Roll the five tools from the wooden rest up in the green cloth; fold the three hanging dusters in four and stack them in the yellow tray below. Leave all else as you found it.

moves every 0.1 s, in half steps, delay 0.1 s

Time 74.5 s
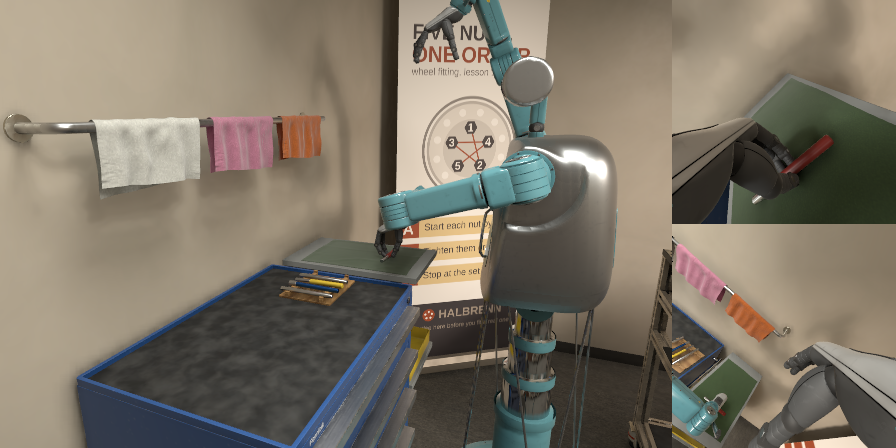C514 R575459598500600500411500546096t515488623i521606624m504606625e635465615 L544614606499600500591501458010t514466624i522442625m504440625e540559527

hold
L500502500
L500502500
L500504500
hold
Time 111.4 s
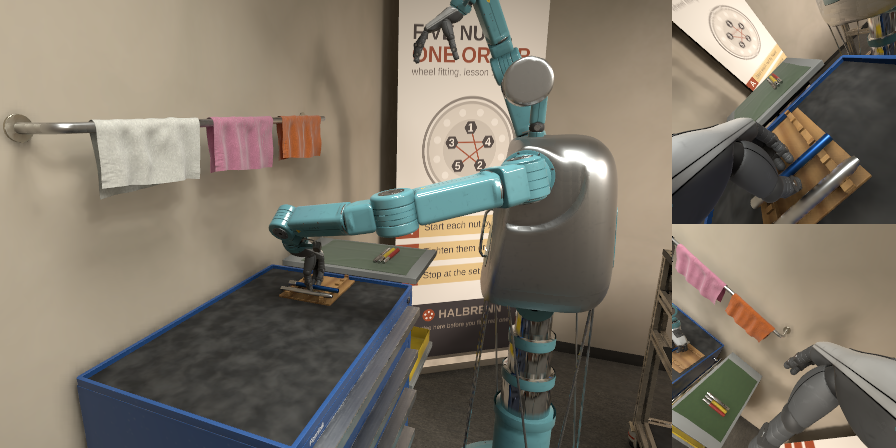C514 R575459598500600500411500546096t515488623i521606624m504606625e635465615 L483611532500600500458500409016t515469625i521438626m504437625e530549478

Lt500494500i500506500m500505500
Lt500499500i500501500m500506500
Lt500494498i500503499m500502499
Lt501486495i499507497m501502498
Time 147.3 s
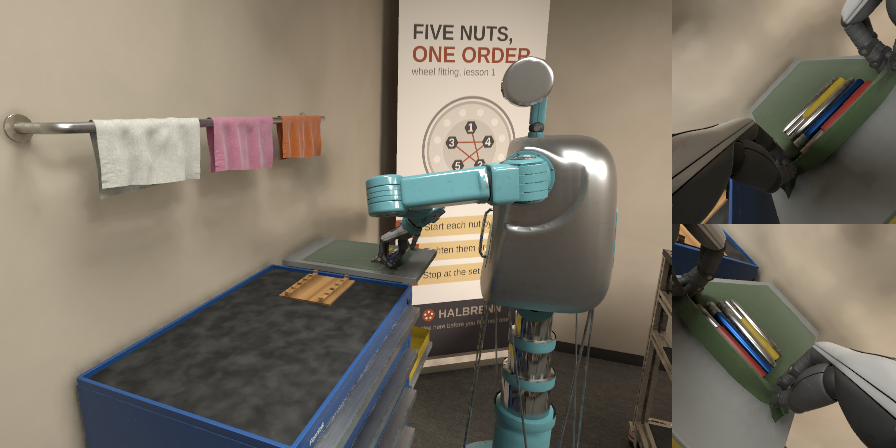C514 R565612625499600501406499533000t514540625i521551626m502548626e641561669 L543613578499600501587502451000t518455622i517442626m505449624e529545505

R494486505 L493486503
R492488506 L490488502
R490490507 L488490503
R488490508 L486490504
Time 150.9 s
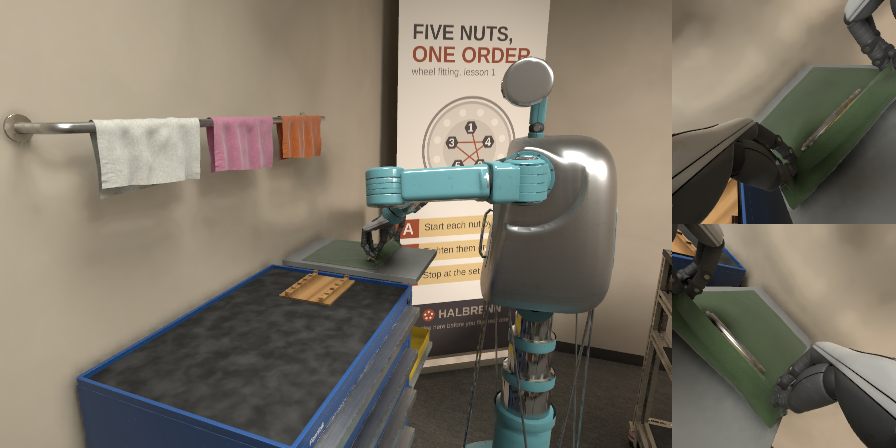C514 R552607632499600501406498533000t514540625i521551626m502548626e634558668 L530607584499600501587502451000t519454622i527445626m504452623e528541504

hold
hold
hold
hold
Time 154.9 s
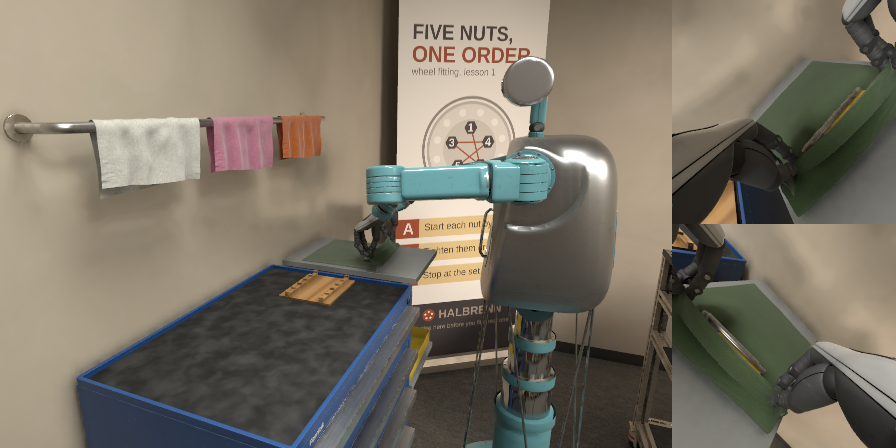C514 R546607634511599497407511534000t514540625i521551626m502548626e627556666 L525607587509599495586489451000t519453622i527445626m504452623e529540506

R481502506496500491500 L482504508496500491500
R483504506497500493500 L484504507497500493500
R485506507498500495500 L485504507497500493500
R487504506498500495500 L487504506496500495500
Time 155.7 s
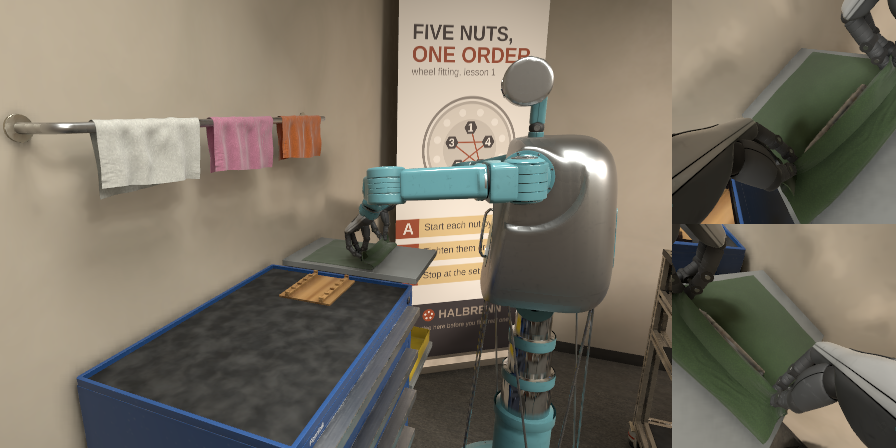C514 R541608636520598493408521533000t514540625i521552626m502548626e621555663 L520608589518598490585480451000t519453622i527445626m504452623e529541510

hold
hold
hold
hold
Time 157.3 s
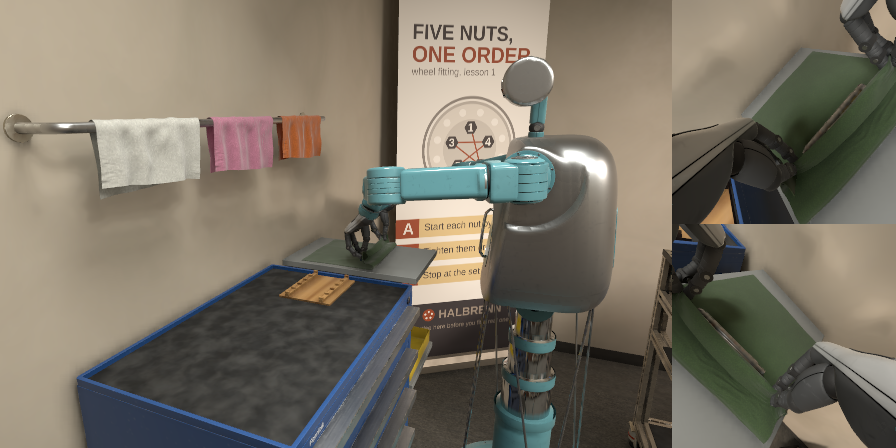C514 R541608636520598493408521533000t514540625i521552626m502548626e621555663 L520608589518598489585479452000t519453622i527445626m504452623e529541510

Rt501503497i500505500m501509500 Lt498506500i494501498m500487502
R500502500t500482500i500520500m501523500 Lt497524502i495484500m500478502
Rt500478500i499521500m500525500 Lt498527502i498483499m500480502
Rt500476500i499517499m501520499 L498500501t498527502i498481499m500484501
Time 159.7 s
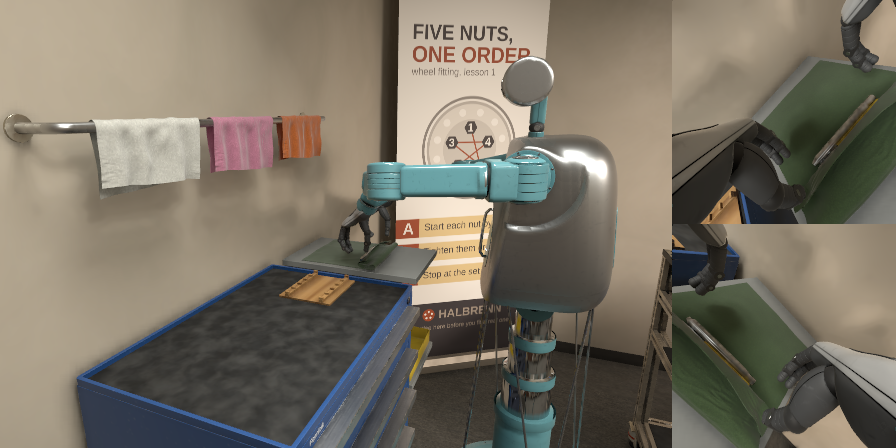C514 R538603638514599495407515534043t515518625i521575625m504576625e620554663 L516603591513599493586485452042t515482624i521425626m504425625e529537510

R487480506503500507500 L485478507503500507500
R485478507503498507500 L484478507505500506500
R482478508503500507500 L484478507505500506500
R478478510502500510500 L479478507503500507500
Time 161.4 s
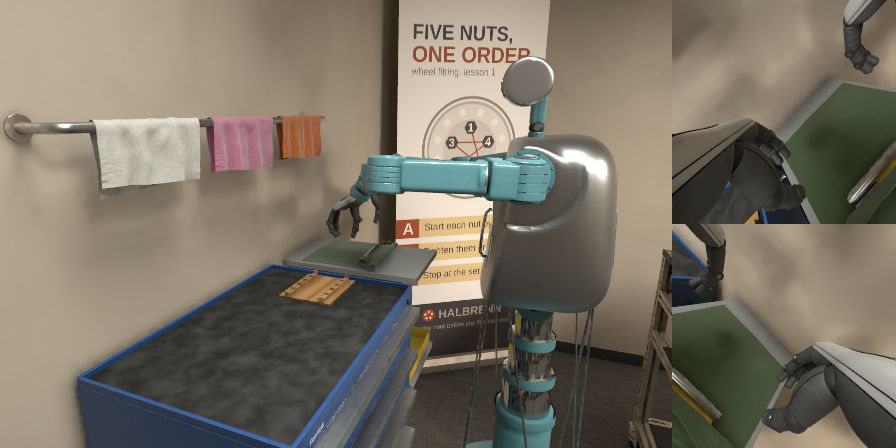C514 R529593642500600500406500534043t515518625i521575625m504576625e619550663 L507593595500600500587500451042t515482624i521425626m504425625e529534509

R530518484 L529518487e498500490
R534520483 L533520485
R536520482498500501500 L536520484
R536520482 L536520484
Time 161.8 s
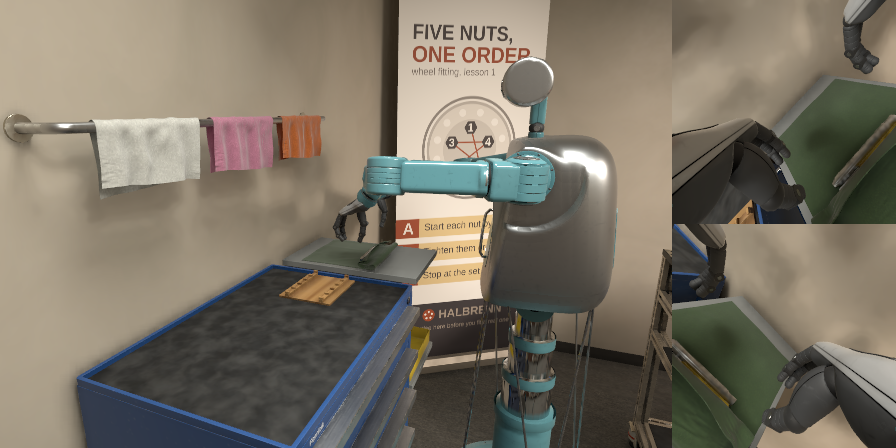C514 R535597638500600500406500534043t515518625i521575625m504576625e624553665 L514597592500600500587500451042t515482624i521425626m504425625e529535507

R533522485 L534522487
R527524488 L527522488498500501500
R518524492 L520524491
R512524492 L513526494
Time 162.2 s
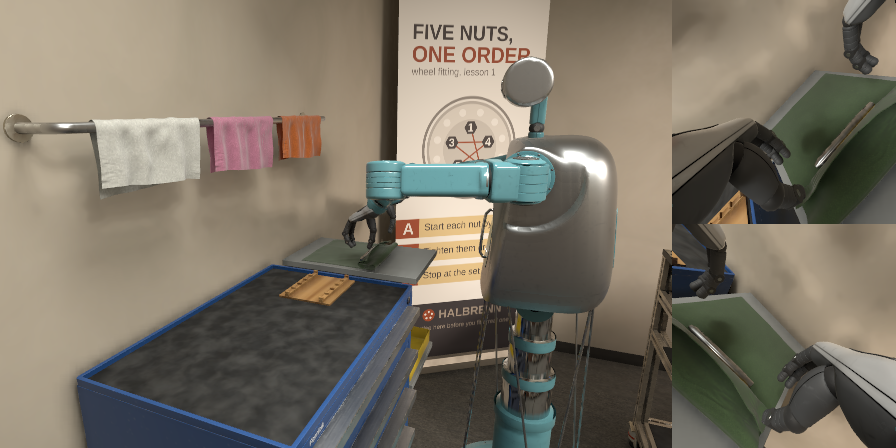C514 R542601635500600500406500534043t515518625i521575625m504576625e628556667 L520601589500600500587500451042t515482624i521425626m504425625e528538506

R506526495 L505528498500500500500
R502526499 L502526499
R499528503 L500526500e502508504
R498526501 L498524501
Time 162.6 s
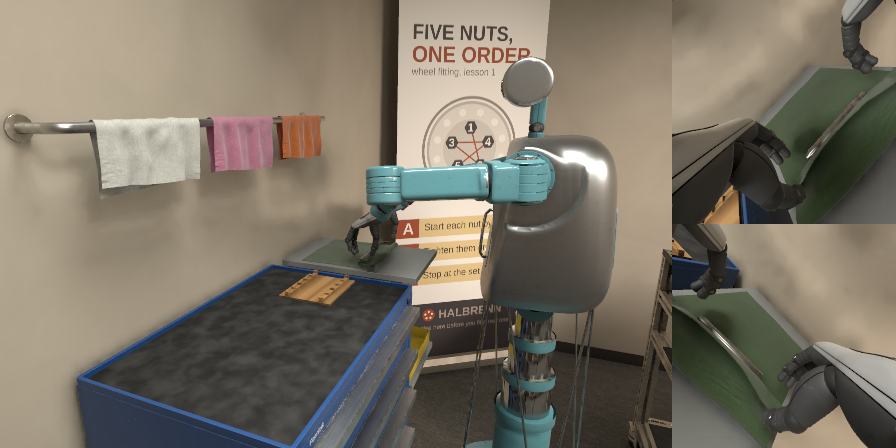C514 R543607635500600500406500534043t515518625i521575625m504576625e629558666 L522607588500600500587500451042t515482624i521425626m504425625e529541506

R500520500 L498520501
R498516501 L500518500
R495510502 L496512502
R490506502 L491506504
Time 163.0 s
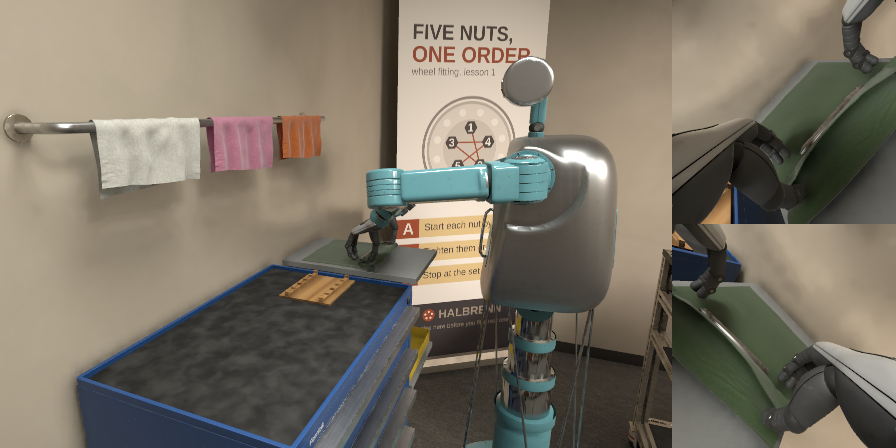C514 R543611635500600500406500534043t515518625i521575625m504576625e629560665 L521611589500600500587500451042t515482624i521425626m504425625e529543507

R486502504 L487500506
R484500507 L484500509
R483500510 L483500510
R480500509e488492497 L480500509
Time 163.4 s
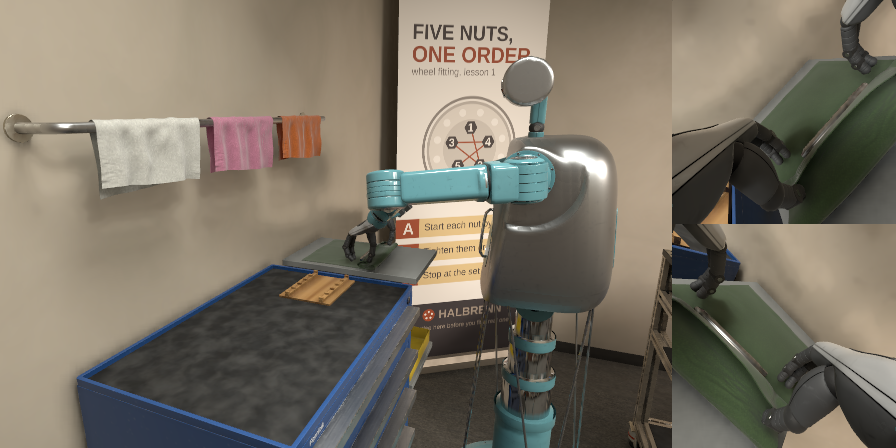C514 R540612636500600500406500534043t515518625i521575625m504576625e627560664 L518612590500600500587500451042t515482624i521425626m504425625e529543508

R479500507 L480500509
R480500509 L480500509
R481500511 L479500507
R478498510 L478500510
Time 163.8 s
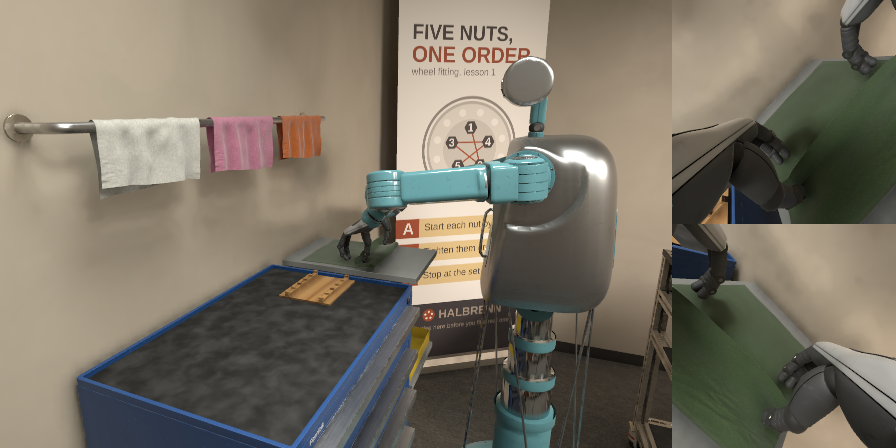C514 R535612638500600500406500534043t515518625i521575625m504576625e624559663 L514612592500600500587500451042t515482624i521425626m504425625e529543509

R479500507 L478500510
R480500509 L480500509
R481500511 L480500509
R478500510 L480500509e502494510
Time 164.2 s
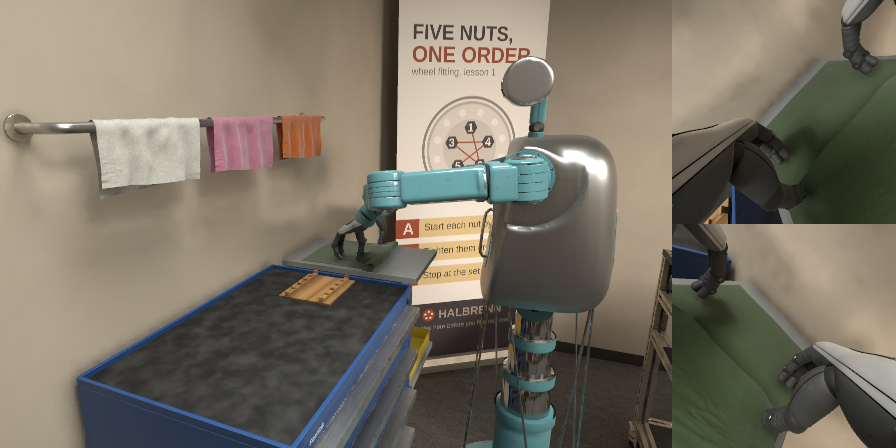C514 R531611640500600500406500534043t515518625i521575625m504576625e621559662 L510612594500600500587500451042t515482624i521425626m504425625e530544511

R478498510 L480498509
R478496510 L478494510
R478492510 L478492510
R476486511 L476486511
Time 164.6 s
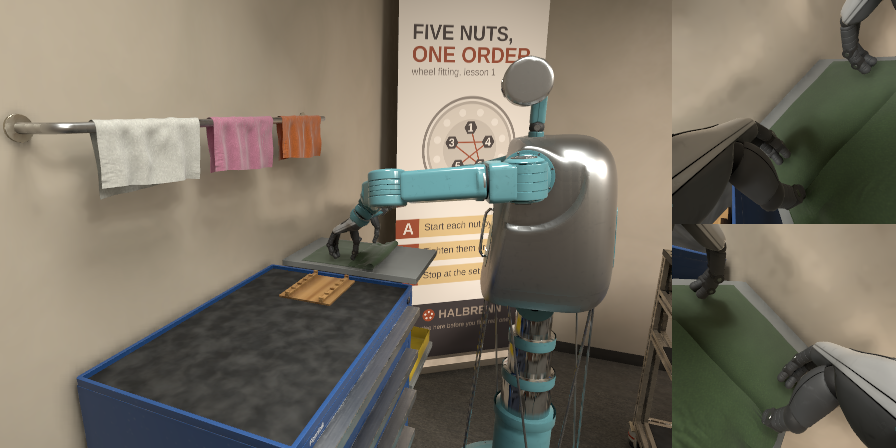C514 R526611642500600500406500534043t515518625i521575625m504576625e618558660 L505611596500600500587500451042t515482624i521425626m504425625e530543513

R476480511 L474482512
R475478509 L474478512
R476478511 L476476511
R476478511 L476476511
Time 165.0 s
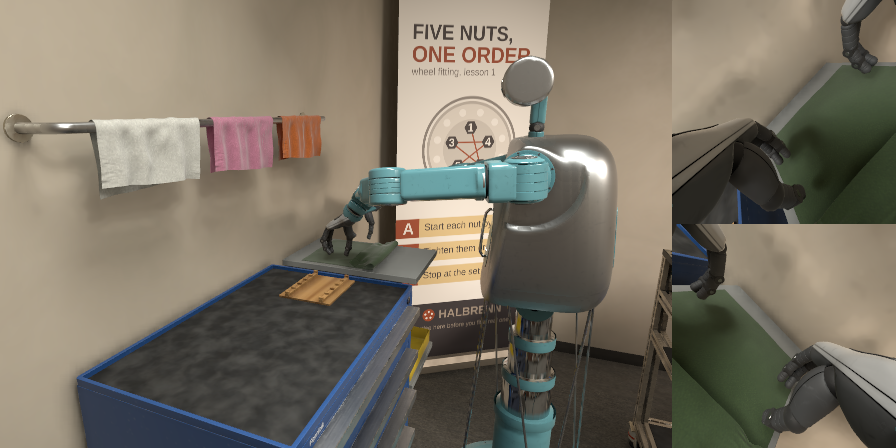C514 R521607644500600500406500534043t515518625i521575625m504576625e614556658 L500607598500600500587500451042t515482624i521425626m504425625e531541516

R479480512 L478480510
R482482508 L482484508
R485486507 L488488508
R491492504 L491492504
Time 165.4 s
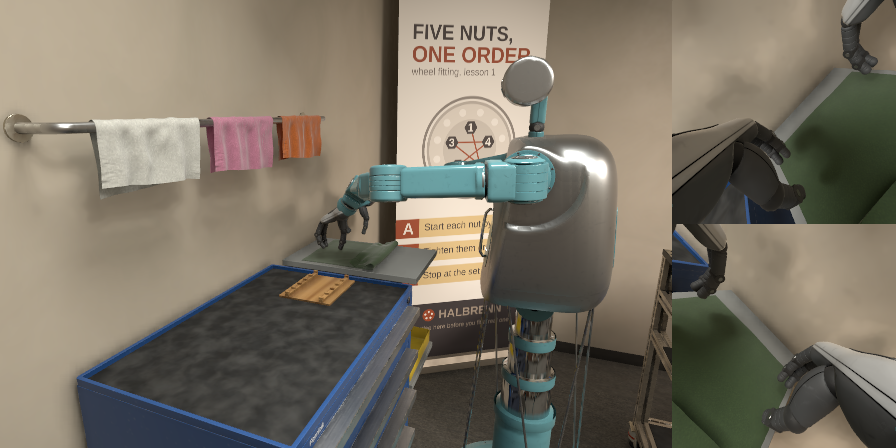C514 R517603646500600499406500534043t515518625i521575625m504576625e611554656 L496603600500600500587500451042t515482624i521425626m504425625e532540518

R496498502 L495496502
L498498501
hold
hold
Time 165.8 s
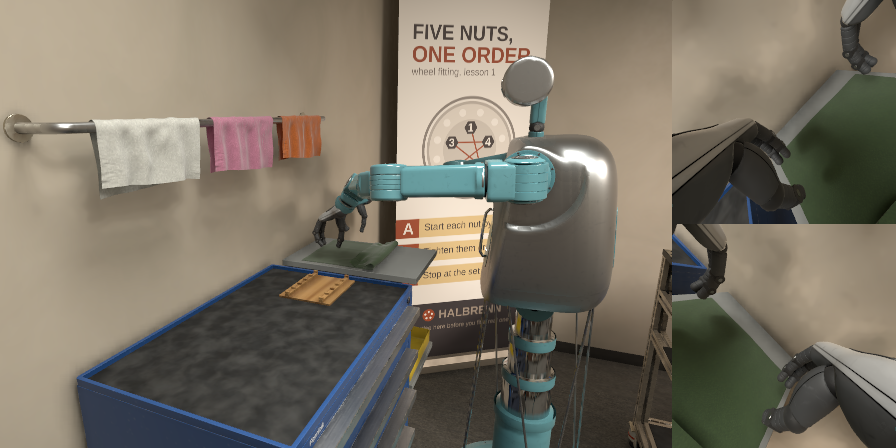C514 R516602647500600500406500534043t515518625i521575625m504576625e611554656 L495602601500600500587500451042t515482624i521425626m504425625e532540518

R496502502t500503499i500498500m500498500 L496502502t500498501i500503500m500503500
R493502503t500505499i500499500m500500501 L493502503t500498500m500501499
R487504506t500509499i500496500m500499500 L487504506t501491499i500506499m500503499
R484506507t500499500i500501500m500501500 L483506506t500498500i500502500m500501500
R477508513501500502500t500504500i500497500m500498500 L477510508t500494499i500504499m500503500
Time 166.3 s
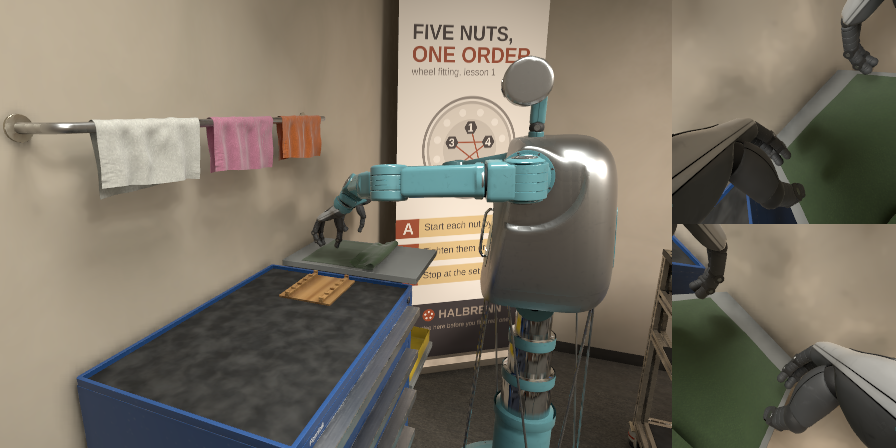C514 R514603648500600500406500534035t515524624i521573625m504575625e609554654 L493603602500600500587500451034t516477624i521429625m504427625e532541520

R473510512t500497500i500499500 L473510512501500502500t499503500i500498500m500500501
R472510515t500502500m500499500 L471512513t500502500
R471510513t500498500m500498500 L471510513
R472510515501498502500m500499500 L472510511503500501500
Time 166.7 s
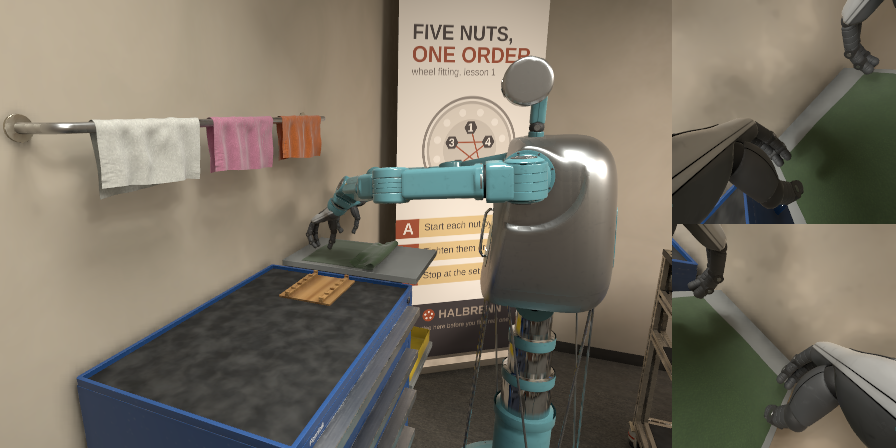C514 R509605651499600500406500534035t515523624i521572625m504574625e604554649 L487605604499600500587501451035t515478624i521428625m504428626e535544525

R473512514 L472512511
R476512511 L475512509
R482512508 L483512510
R490514507503502501500 L489516505
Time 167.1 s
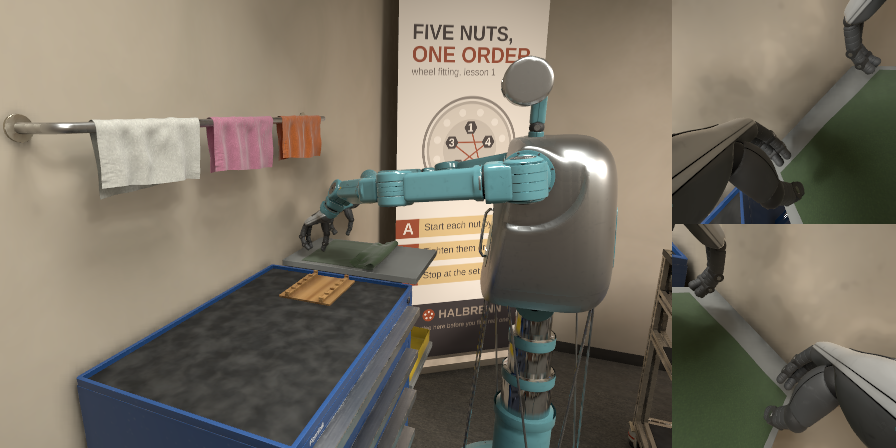C514 R503607653499600500406499533035t515522624i521572625m504573625e599554644 L482607606499600501587501451036t515478624i521428625m504428626e539547531

R495516502 L495516502
R498518501 L498516501
R500516500 L498516501
R500514500 L500514500
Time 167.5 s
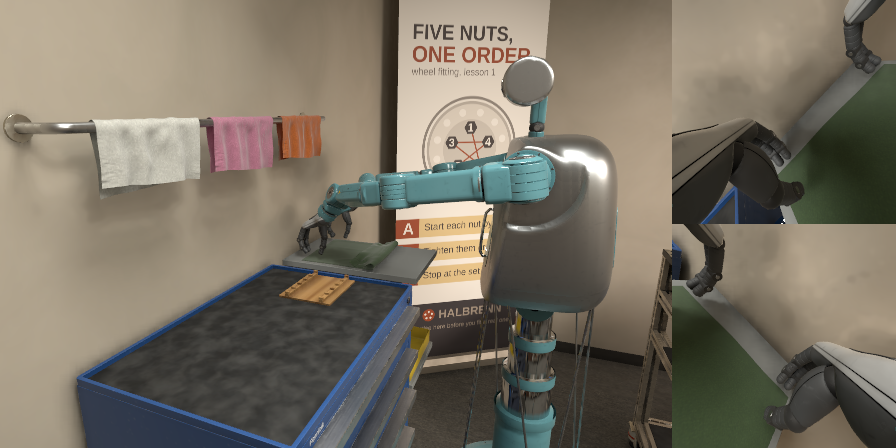C514 R502611654499600501406498534035t515522624i521572625m504573625e598555642 L481611607499600501587501451036t515478624i521428625m504428626e540549533

R500512500 L501512502
R500508500 L500508500
R500506500 L500506500
hold
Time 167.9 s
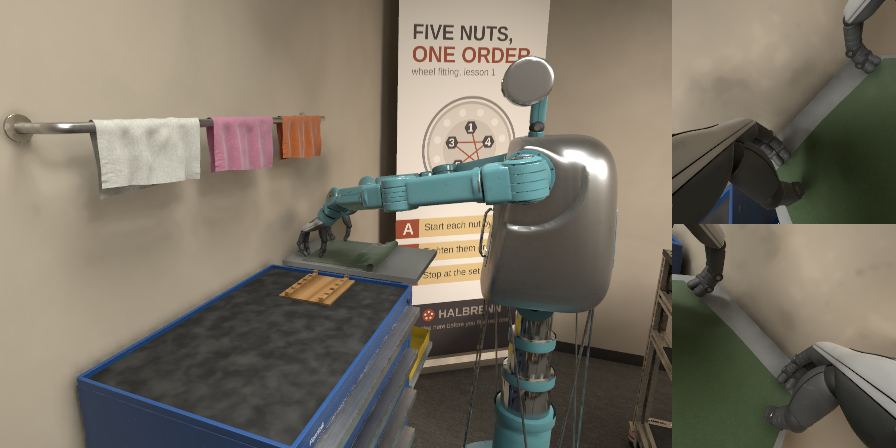C514 R502613654499600501406498534035t515522624i521572625m504573625e598556641 L481613607499600501587502451036t515478624i521428625m504428626e541550534

hold
hold
hold
R500502500 L500504500
R500506500 L500506500
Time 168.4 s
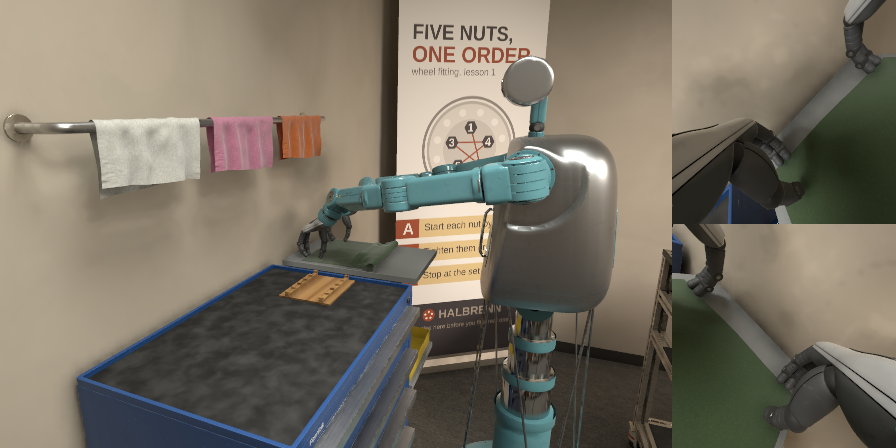C514 R502613654498600501406498534035t515522624i521572625m504573625e598556641 L481613607499600501587502451036t515478624i521428625m504428626e541550534

R500508500 L500506500
R498506501 L500504500
R500506500 L500506500
hold
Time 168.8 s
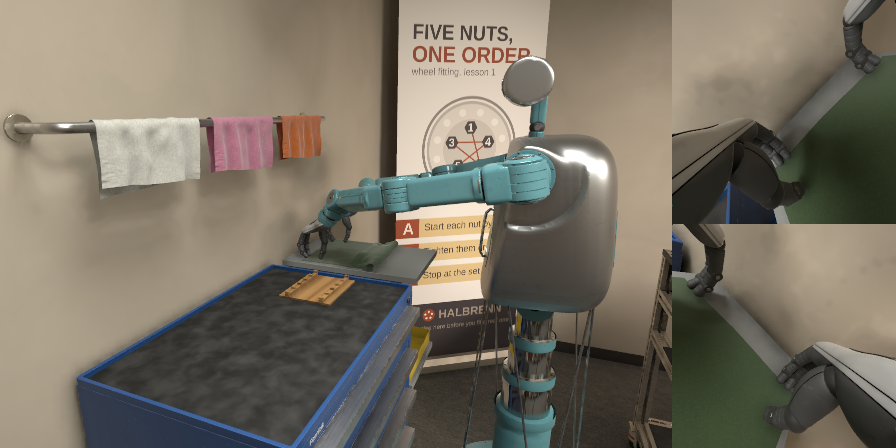C514 R502614654498600501406498533036t515522624i521572625m504572625e597556640 L481614607499600501587502451036t515478624i521428625m504428625e542551535

R500508500
Rt500501500i500499500 L500506500m500501499
R502508499t501507499i500496499m500497499 L502508499t500494499i500503499m500503499
Rt501515497i500490498m500495499 L504508498t501486498i500508499m500505499
R504508500t503524493i499485496m500492497 Lt502478494i500514497m500508498
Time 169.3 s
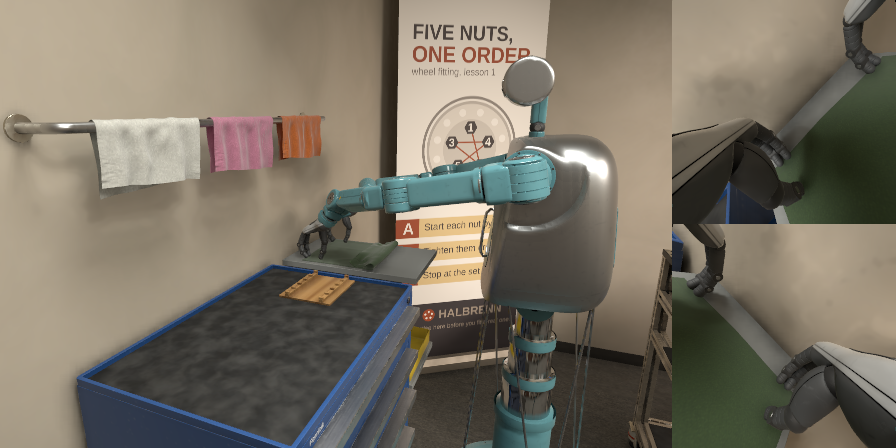C514 R502614654498600501406498533032t515524624i521570625m504571625e598556640 L481614607499600501587502451032t515476623i521429625m504429625e541551534

Rt502523493i499486496m500492498 L501506497t502476493i500515496m500508498
R503504501t502517494i499490497m500492498 L501504497t502482494i500513497m500508498
R505502498t501508498i500494499m500494500 L503504497t501489497m500506500
R505502498t498484507i501509504m500504503 L503504497t500494499
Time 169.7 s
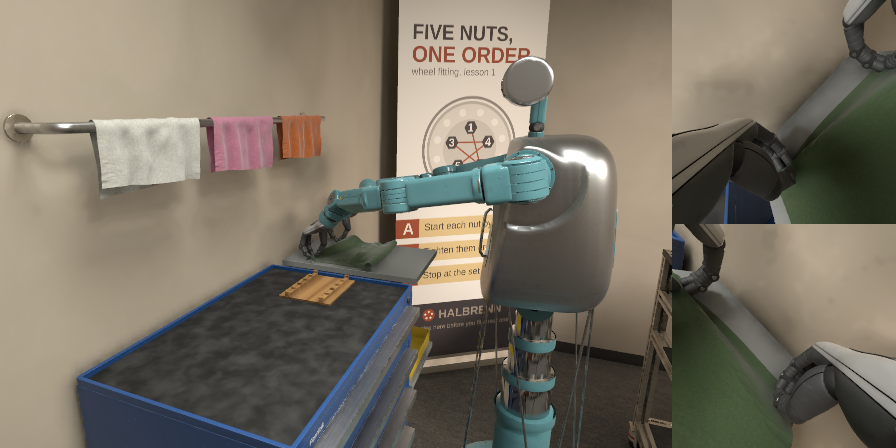C514 R503615654498600501406498534000t517546618i520556621m504562622e599557642 L482615606499600501587502451001t517456619i521442622m504439622e540551533

R504502498t498485506m500505503 L503504497t500493498i499508498m500504500
R498500501t499497502i500502501m500501501 L498500501500500500500t500494498i499508498
R498504501t501512496i500493498m500495499 Lt500494498i499509498m500503500
Rt502517494i499489497m500493498 L498502501t500493498m500503500
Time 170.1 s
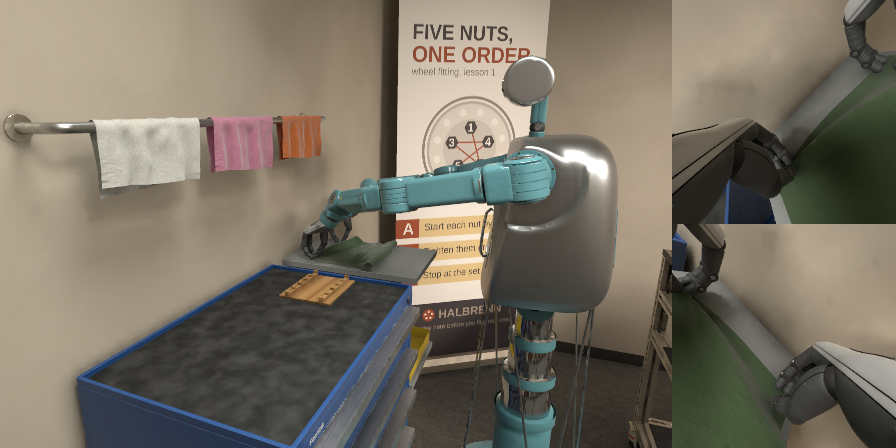C514 R503614653498600501406498534009t516538622i521560624m504563624e599557642 L482614606498600502587502451000t517456620i521442623m504443623e540551532

Lt500492497i500509497
Rt501509497i500493498m500497500 Lt501491497i500510497m500503500
Rt499485505i501506503m500505503
Ri501508503 Lt500496499i499506498m500501500
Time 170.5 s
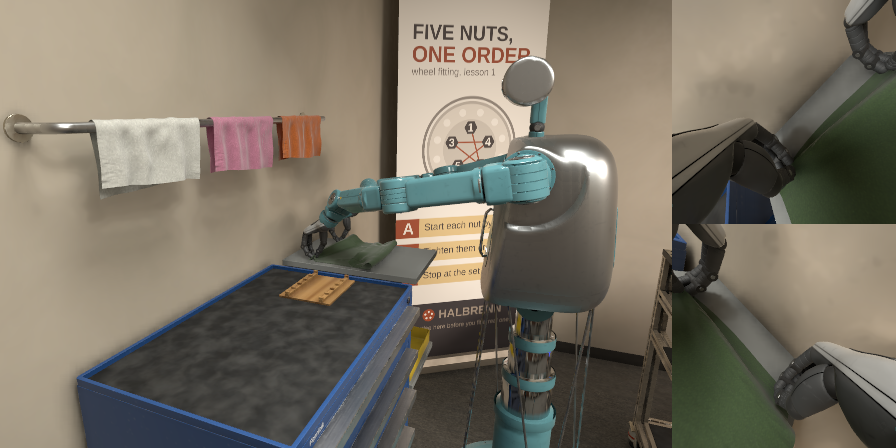C514 R503615653498600501406498534000t516547620i521556623m504557623e599557642 L482614606498600502587502451000t517456621i521443624m504445623e540551532

Ri500509503 Lt500499501i499504499m500499501
Rt500492502i500509502 Lt499502502i500502500
Rt500492502i500508502m499503501 Lt499504502i500501500m500498501
Rt500492501i501508501 Lm500499501
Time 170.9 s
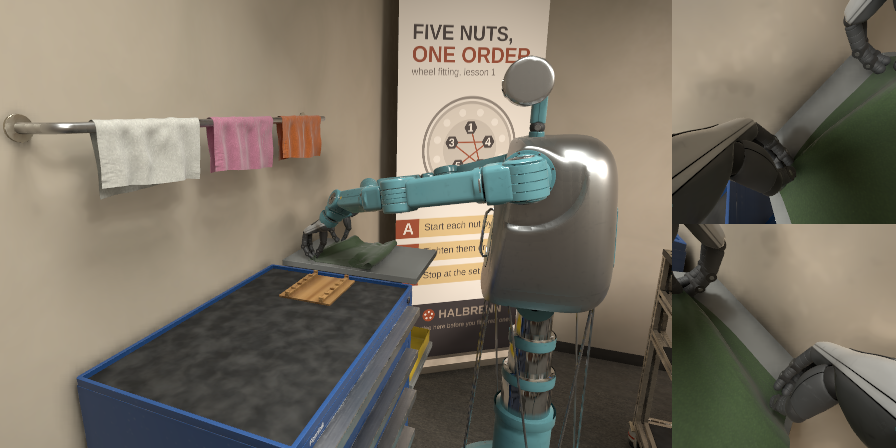C514 R503614653498600501406498533010t515536624i521560625m504561625e599557642 L482614606498600502587502451000t516458622i521443625m504445624e540551532

Rt500491501i501508501m499503501 Lt500503501
hold
Rt500492501 Lt500502501i500499501
Rt500493501 Lt500502501
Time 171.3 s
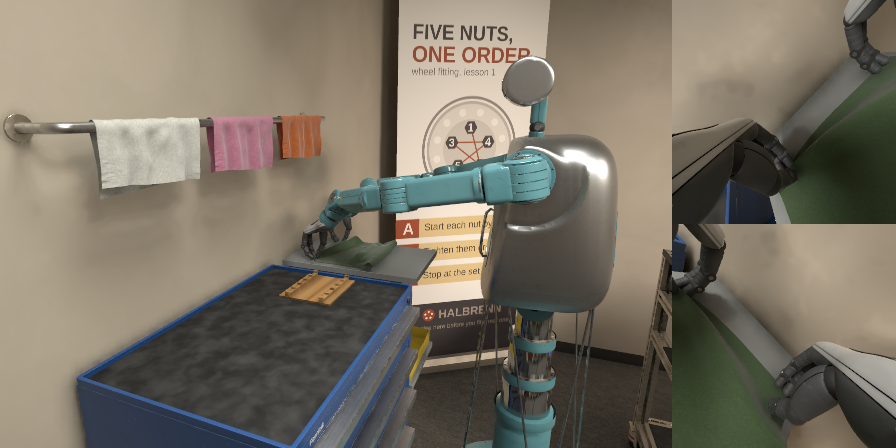C514 R503614653498600501406498533017t515532624i521564625m504562625e599557642 L482614606498600502587502451001t516460623i521444624m504445624e540551532

Rt500488501i500509501m501507501
R500502500500500500500t500482500i500516500m501514500
R500498500t500476500i500522500m501520500
R503490501501500502500t500479499i500513499m500516499
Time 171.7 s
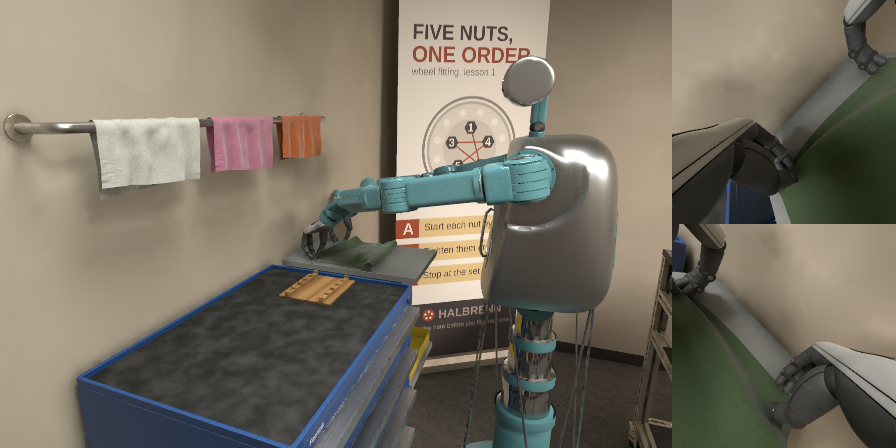C514 R503614653498600501406498533038t516521624i521575626m504571626e599557643 L482614606498600502587502451002t515461624i521444625m504444625e540550532

R503482501t499486499i500501500m500504500
R502478499501500502500t499502500i500494500m500497500
R502480499499500503500t500509501
R504486498t500511501
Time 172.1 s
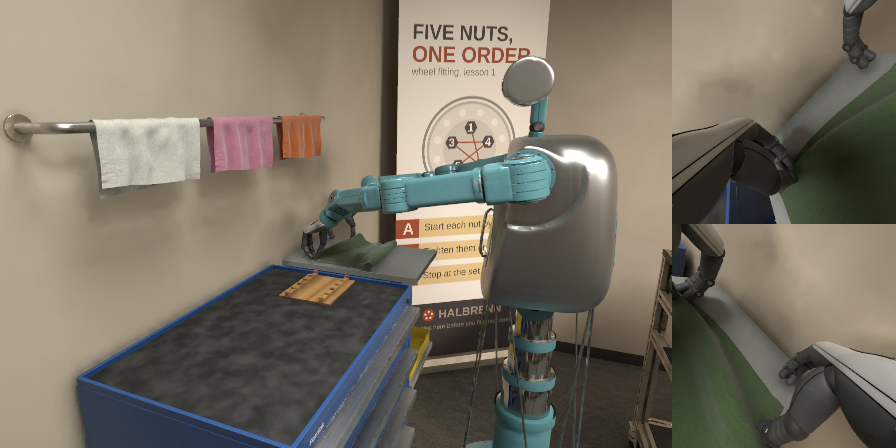C514 R504610653497600502406496534058t515507624i521580626m504579625e601556646 L482614606498600502587502451003t515462624i521444625m504444625e540550532

R505492498
R505496498i500499500
R504498498
R505500498
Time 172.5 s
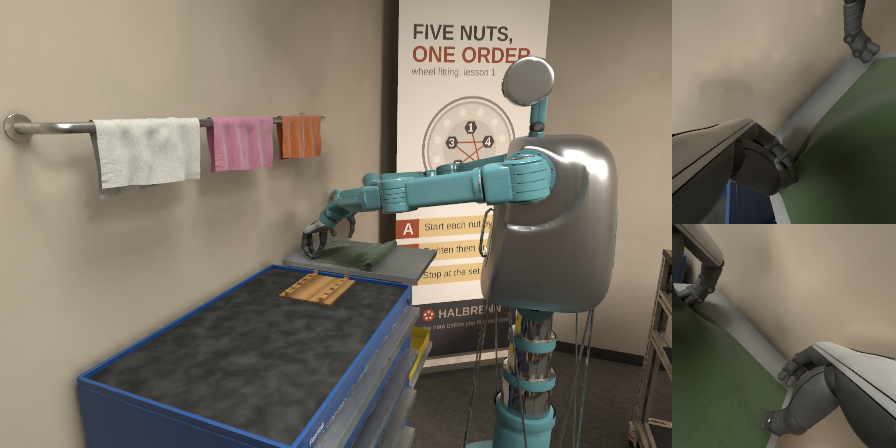C514 R505609653496600501406496534047t515516624i521578625m504578625e603556647 L482614606498600502587502451003t515462624i521444625m504444625e540550532

R505502498
R505506498
R504508498
R502512499
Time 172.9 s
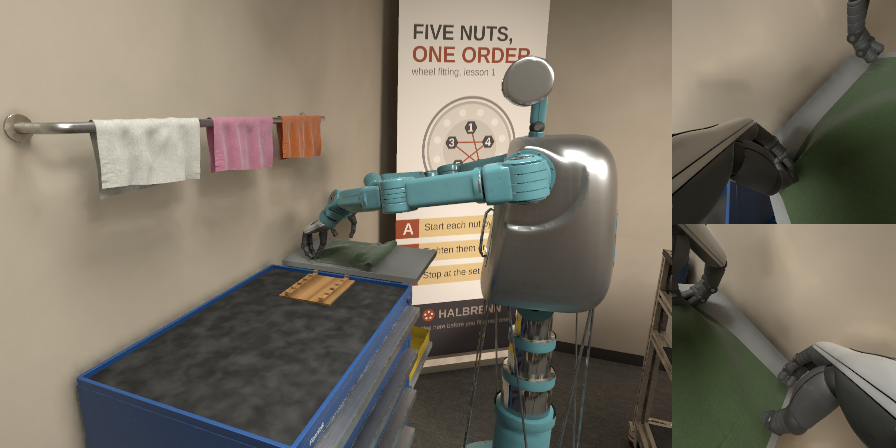C514 R506609652496600501406496533047t515516624i521577625m504578625e604557648 L482614606498600502587502451003t515462624i521444625m504444625e540550532

R500516500
R498518501
R498516501
R499510498
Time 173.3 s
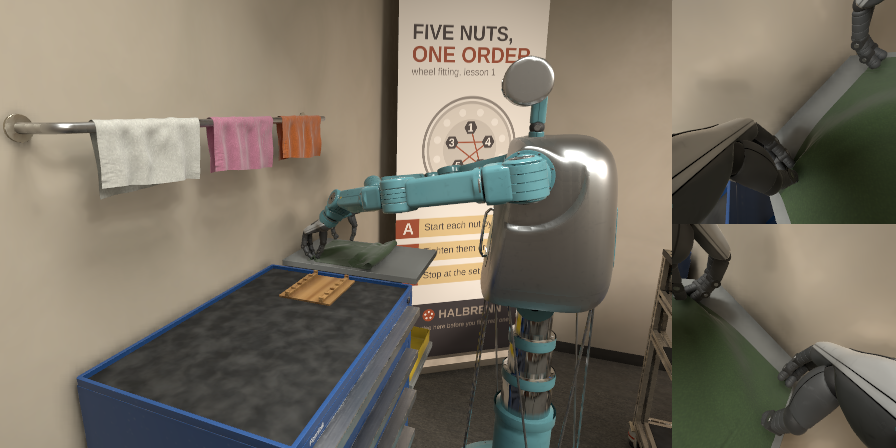C514 R507612652496600501406496534047t515516624i521577625m504578625e604558647 L482614606498600502587502451003t515462624i521444625m504444625e540550532

R500508500
hold
hold
hold
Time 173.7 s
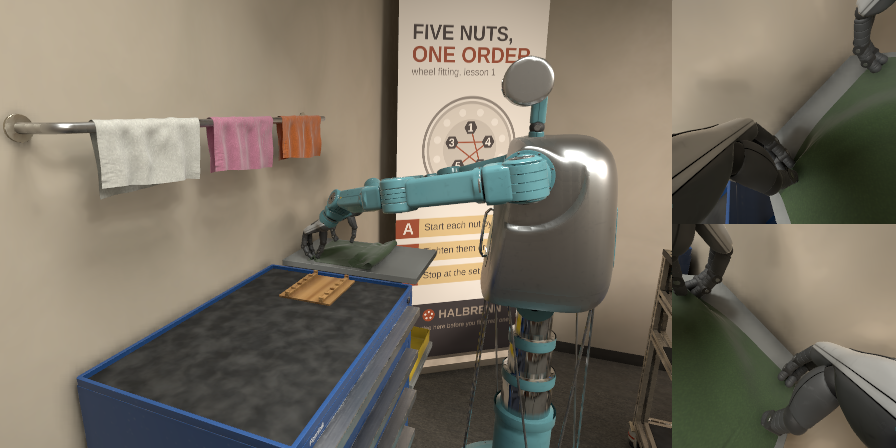C514 R507614652496600501406496533047t515516624i521577625m504578625e604559647 L482614606498600502587502451003t515462624i521444625m504444625e540550532

hold
R497504499
R497506499
R500508500
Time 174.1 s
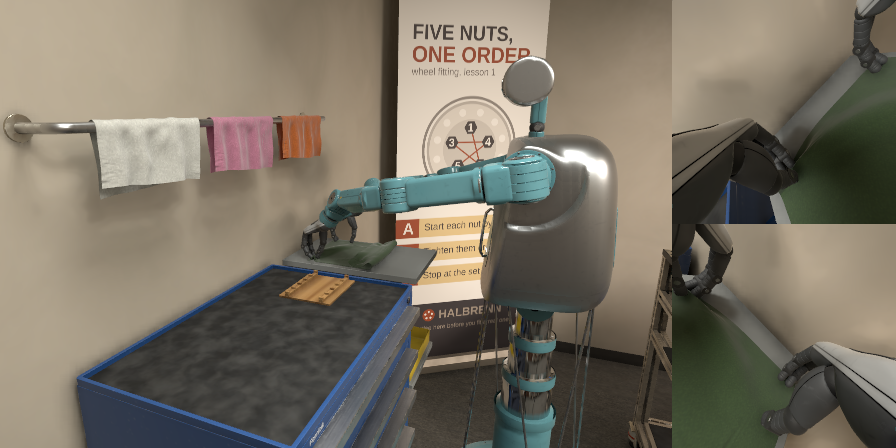C514 R506614652496600501406496533047t515516624i521577625m504578625e603559647 L482614606498600502587502451003t515462624i521444625m504444625e540550532

R500510500
Rt501501500
hold
hold
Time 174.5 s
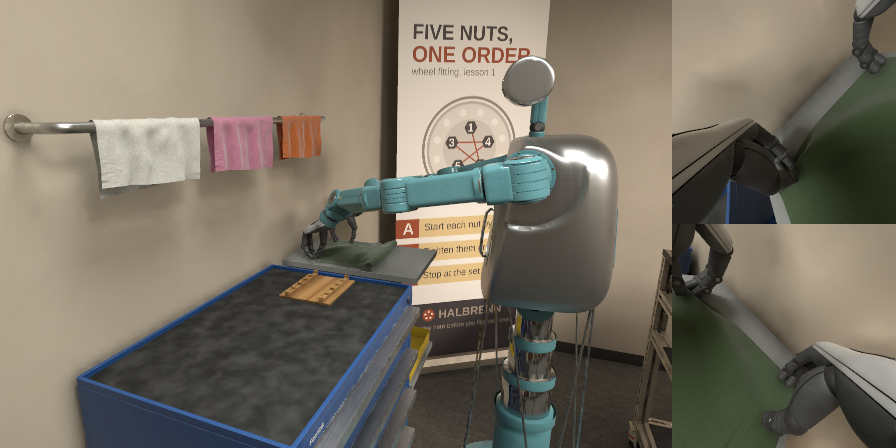C514 R506614652496600501406496533047t514516624i521577625m504578625e603559647 L482614606498600502587502451003t515462624i521443625m504444625e540550532

R501510502
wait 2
Rt501501500i500499500m500499500
Rt501502500i500498500 L500506500t500494498i500504499m500502500
Rt501500500i500499500 L500508500t501485494i500510496m500505498
Rt501503500i500498500m500499500 Lt503476489i499516493m501508496
Rt501509499i500495499m500497499 L500508500t503477489i499515493m501507496
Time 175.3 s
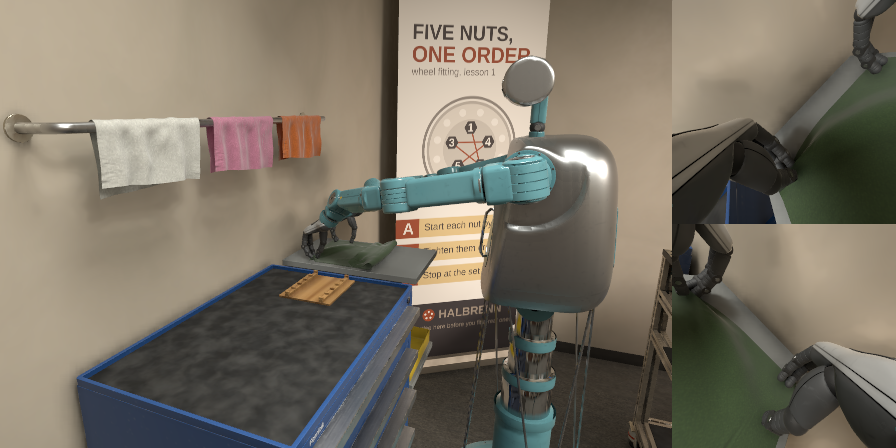C514 R507614652496600501406496533046t515516624i521576625m504577625e603559647 L482614606498600502587502451000t515459623i521445625m504447624e540551532

Rt501502500i500499500m500498500
Rt501505500i500497500
Rt500499500i500501500 L500510500
Rt500501500i500499500
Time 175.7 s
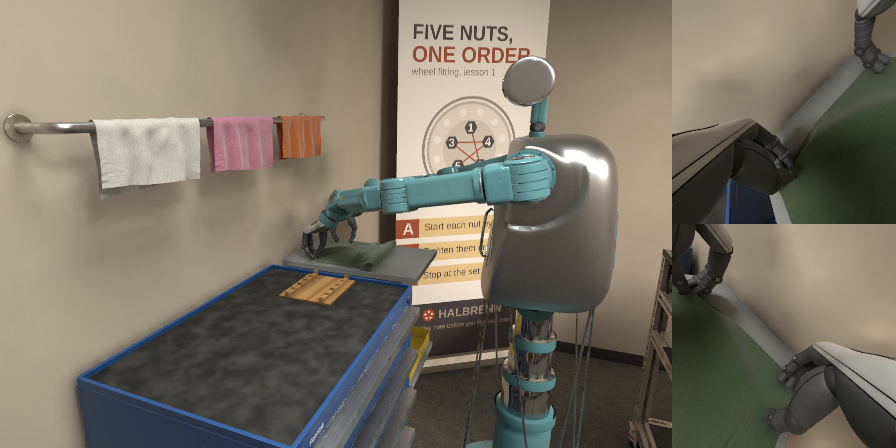C514 R507614652496600501406496533040t515519624i521573625m504575625e603559647 L482614606498600502587503451000t516458623i522446624m505448623e540551532

Rt501508499i500495499m500497499 L501508502
Rt501514498i500491499m500495499
Rt500502500i500501500m500498500
Rt500501500i500500501m500499500
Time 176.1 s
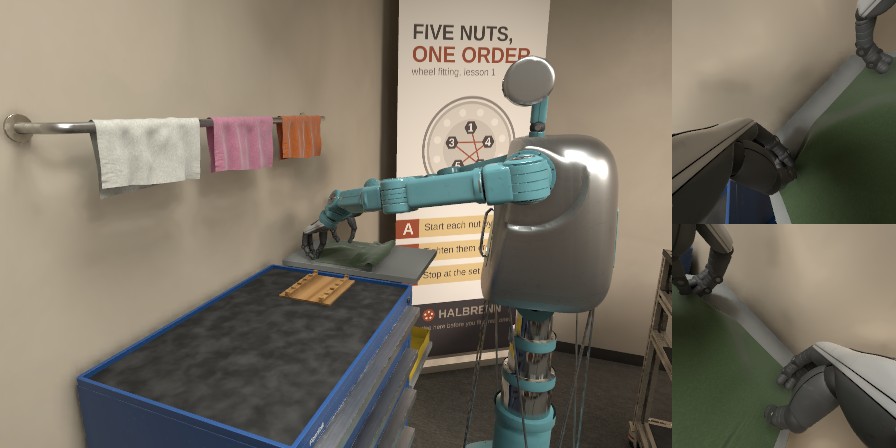C514 R507614652496600501406496533028t516526623i521567624m505571624e603559647 L482614606498600502587503451000t516458623i522446624m505448623e540551532

Rt499496501i500503501m500501501
Rt500498501i500499500
Rt500497501i500499500
Rt500498501
Rt500506499i500494499m500497499
Rt499497501i500499500m500499500
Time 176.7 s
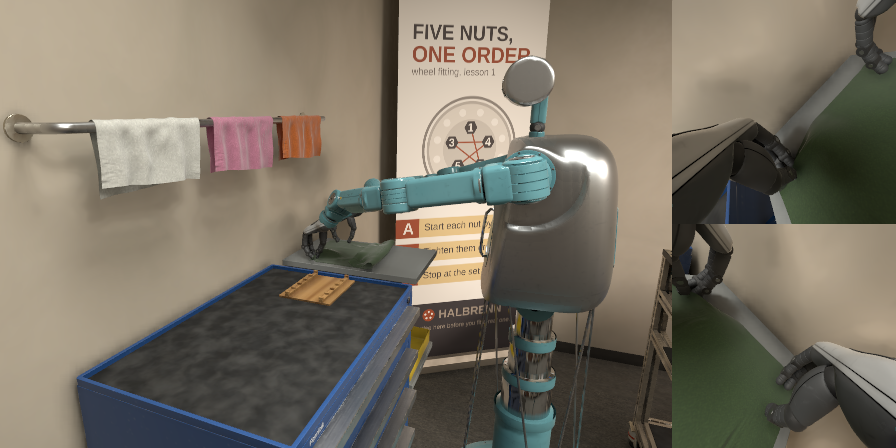C514 R506614652496600501406496534031t516525624i521569625m505572625e603559647 L482614606498600502587502451000t516458623i522446624m505448623e540551532

Rt500499501i500499500
R499510503t500506499i500496499m500498499 L501510502
Rt499500501i500501500m500497500
Rt500503500i500498500m500498500
